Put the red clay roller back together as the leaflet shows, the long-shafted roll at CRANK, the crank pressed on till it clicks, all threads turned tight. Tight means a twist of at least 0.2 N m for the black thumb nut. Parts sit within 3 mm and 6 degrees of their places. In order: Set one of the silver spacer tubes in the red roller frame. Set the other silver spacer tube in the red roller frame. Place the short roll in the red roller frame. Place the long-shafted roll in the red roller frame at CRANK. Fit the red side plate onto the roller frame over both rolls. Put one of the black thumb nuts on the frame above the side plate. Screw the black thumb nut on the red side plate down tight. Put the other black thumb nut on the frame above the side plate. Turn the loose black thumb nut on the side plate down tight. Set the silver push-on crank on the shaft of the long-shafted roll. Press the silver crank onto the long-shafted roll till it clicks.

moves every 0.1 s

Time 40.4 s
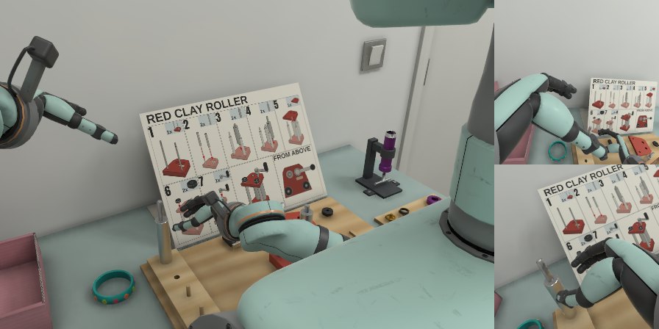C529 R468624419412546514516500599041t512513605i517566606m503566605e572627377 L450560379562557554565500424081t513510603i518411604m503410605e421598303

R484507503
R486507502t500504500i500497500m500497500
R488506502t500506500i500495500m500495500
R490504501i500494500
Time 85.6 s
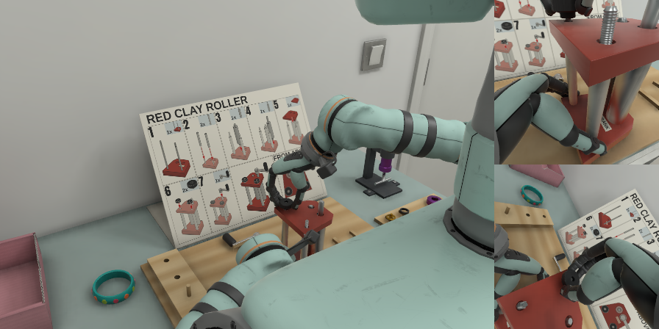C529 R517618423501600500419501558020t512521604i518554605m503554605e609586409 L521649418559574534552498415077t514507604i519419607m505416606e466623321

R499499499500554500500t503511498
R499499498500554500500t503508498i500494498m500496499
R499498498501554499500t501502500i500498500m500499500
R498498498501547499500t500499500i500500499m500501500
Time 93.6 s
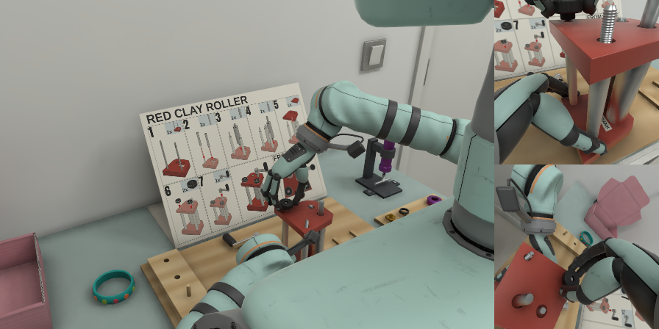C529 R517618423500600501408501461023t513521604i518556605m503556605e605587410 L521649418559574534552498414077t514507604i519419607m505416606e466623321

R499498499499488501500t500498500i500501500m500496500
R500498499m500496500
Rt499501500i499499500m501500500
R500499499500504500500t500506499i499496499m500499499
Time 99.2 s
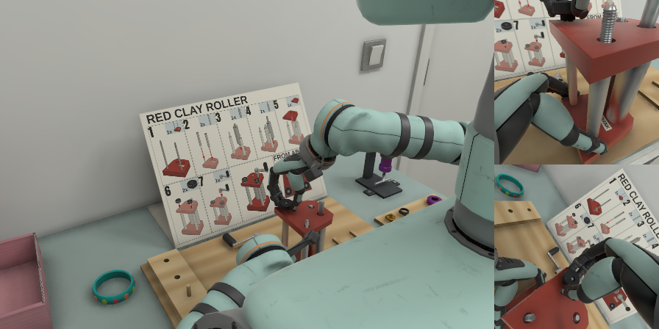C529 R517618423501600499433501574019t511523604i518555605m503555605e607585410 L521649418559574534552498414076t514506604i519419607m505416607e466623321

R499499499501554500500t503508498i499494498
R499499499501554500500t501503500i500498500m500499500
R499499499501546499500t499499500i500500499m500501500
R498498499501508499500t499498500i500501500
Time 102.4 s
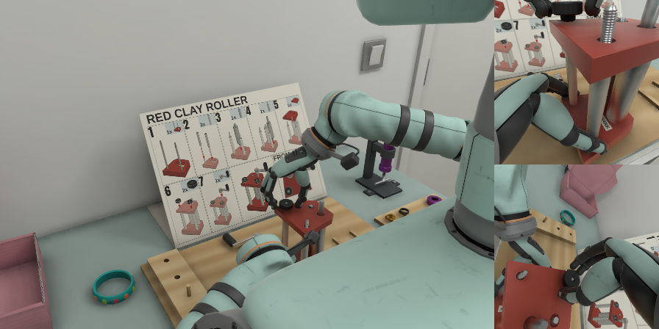C529 R517618423501600501400501494030t513518604i518561605m503561605e610586409 L521649418559574534552498414076t514506604i519419607m505416607e466623321

R499498500499450501500i500495500
R499498499499469501500t500504500i500496500m500495500
R499498498499489500500t500499500i500496500m500495500
Ri500496500m500495500
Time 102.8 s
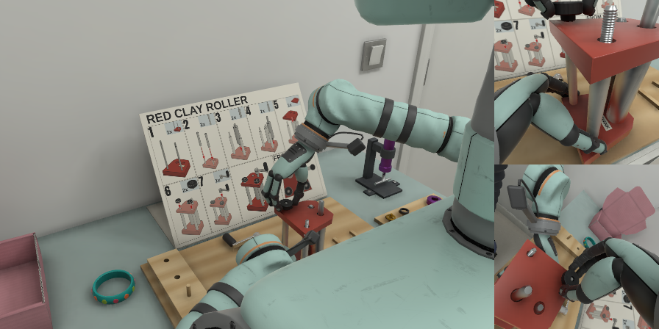C529 R517618423500600500410500457023t513520605i518556605m503555605e604585411 L521649418559574534552498414076t514506604i519419607m505416607e466623321

Ri500496500m500495500
R499498499500504500500t500503500i500499500m500500499
R500499499500523500500t500508499i500497499m500499499e512503495
R501500499500543499500t500510498
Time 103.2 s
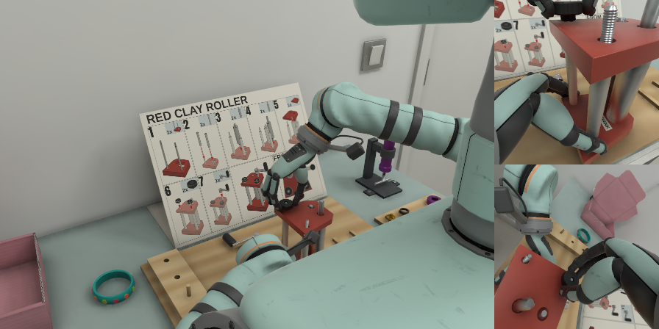C529 R517618423501600500402501481021t512521605i518555605m503554605e606586410 L521649418559574534552498414076t514506604i519419607m505416607e466623321

R500499498500552500500t501509498i500496499m501498499e518497494
R499499498501554500500t502509498i499495498m501497499
R499499499501554500500t503509498i499494498m500495499
R499499499501554501500
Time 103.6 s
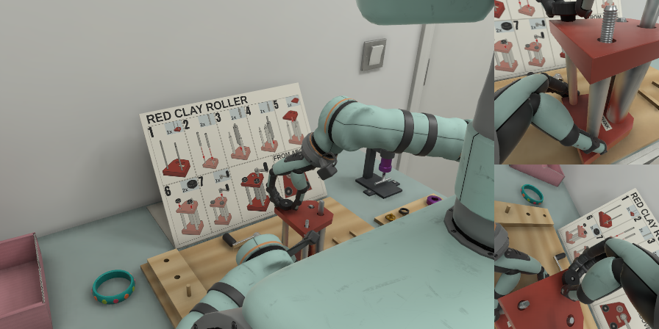C529 R517618423501600500419501559020t512523604i517555605m503554605e610584409 L521649418559574534552498414076t514506604i519419607m505416607e466623321

R499499499501554501500
R499499499500554500500t502507499i500495499m500497499
R499499499500554499500t500502500i500498500m500499500
R499498499501547499500t499499500i500501500m500501500
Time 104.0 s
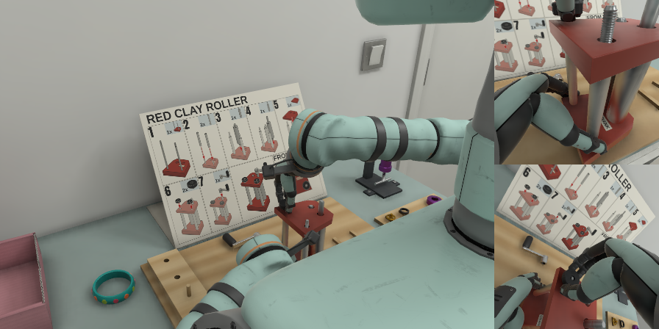C529 R517618423499600499487501599021t512522604i518556605m503555606e596583413 L521649418559574534552498414076t514506604i519419607m505416607e466623321

R499498498501508499500t499498500i500501500m500502500e490504501
R500499498500467499500t500498500i500502500m500502500
R501499499500450499500t501497500i500502500m501502500
R501499499501446500500t500497500i500503500m501503500
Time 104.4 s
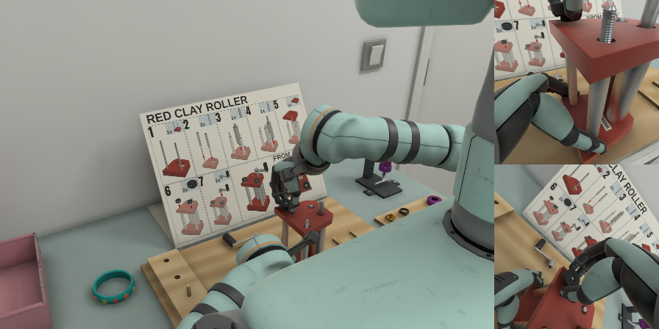C529 R517618423501600499444501583026t512520604i518559605m503558606e601586411 L521649418559574534552498415076t514506604i519419607m505416607e466623321

R500499499500445501500t500497500m501503500
R499498499500445501500i500501500m500503500
R500498500500446501500t501499500
R500498500500446501500t501504500i500497500m500496499
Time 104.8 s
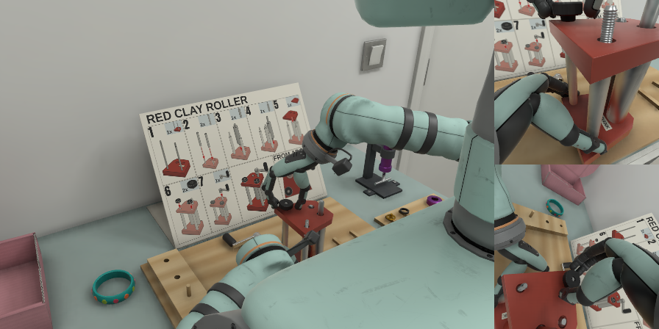C529 R517618423501600501401501514030t512518604i518560605m503561606e611585409 L521649418559574534552498415076t514506604i519419607m505416607e466623321

R500498500499446501500t501506500i500495500m500494499e485503504
R499498500499454501500i500495500m500494500
R499499499499492500500t500505500i500495500m500495500
R499499499500533499500t500500499i500498500m501500500
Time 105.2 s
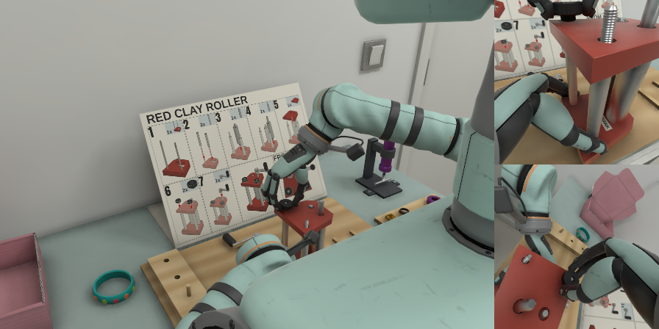C529 R517618423501600500402501481021t512521605i518556606m503555606e607586410 L521649418559573534552498414076t514506604i519419607m505416607e466623321

R500499498500550500500t500505499i500498499m500500499e517496495
R500499498500553501500t502509498i500495499m500498499
R499498499500554500500t503512498i500493498m500496499
R498498499500554500500t503510498e483502506 Lt491453495m501516499
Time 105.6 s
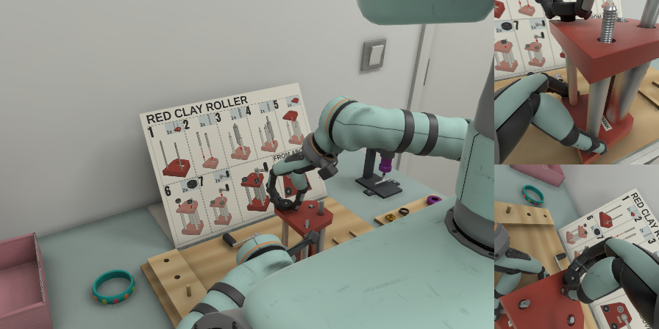C529 R517618423501600499419501558020t512523604i518556606m504556605e610584409 L521649418559574534552498414076t514506604i519419607m505416607e466623321

R498498499501554500500t503511497i499492497m500495498
R499498499501555500500t502508498i499494498m500496498
R499498499501555500500t501503500i500498500m500499500
R499498499501547499500t500499500i500500501m500501500
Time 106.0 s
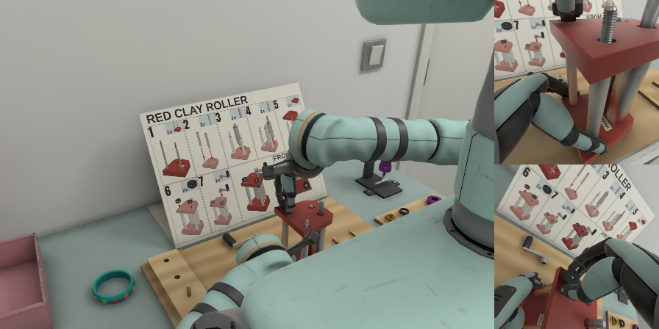C529 R517618423499600499487501599021t512523605i518557606m503556606e596583413 L521649418559574534552498415076t514506604i519419607m505416607e466623321

R499498499501508499500t500498500i500501500m500502500
R499498499501467499500t500498500i500502500m500502500
R501499499500450499500t500498500i500502500m500503500
R502499499500446500500t500496500i500505500m500504500
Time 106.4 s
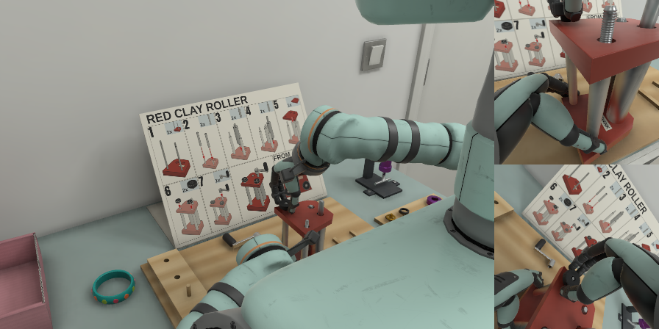C529 R517618423501600499444501583026t512521605i518559606m503559606e601585411 L521649418559574534552498415076t514506604i519419607m505416607e466623321

R500498499500445501500i500503500
R499498499500445501500t501497500i500502499e522500492
R500499500500446501500
R500499500499446501500t501504500i499495500m500496500
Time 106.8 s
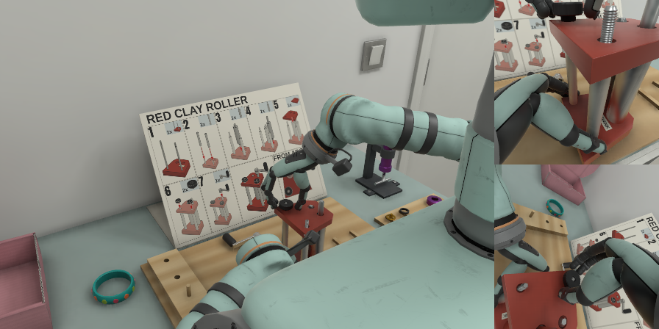C529 R517618423501600501401501514031t512517604i518561605m503562606e611585409 L521649418559574534552498415076t514506604i519419607m505416607e466623321

R500498500499446500500t500506500m500494500e485502505
R499497500499450501500i500495500
R499498499499469501500t500505500i500494500m500494500
Rt500499500i500498500m500494500
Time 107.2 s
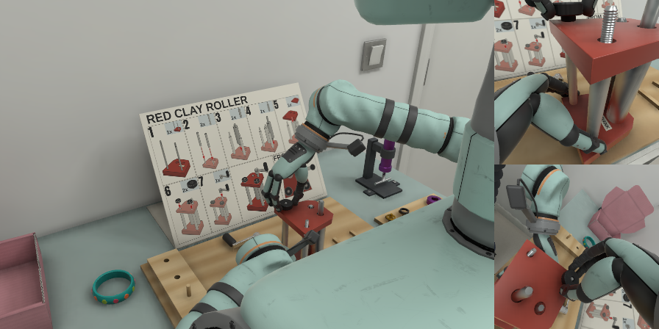C529 R517618423500600500409500458021t513522605i518556606m503556606e604586410 L521649418559574534552498415076t514506604i519419607m505416607e466623321

R500498498500498500500t500501499i500498499m500499499
Rt500506499i500496499m500499499
Rt501511497i500494498m500498498
R499499499500504499500m501497499
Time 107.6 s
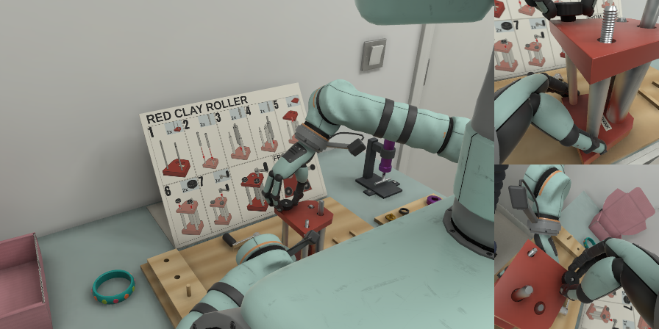C529 R517618423500600500409500458020t513523604i518555605m503555605e604586410 L521649418559574534552498415076t514506604i519419607m505416607e466623321

R499499499500523499500t500508498
R500499499500544500500
R500499499500552500500t500509498m500496499e518497494
R500499499500553500500t501510498i499494499
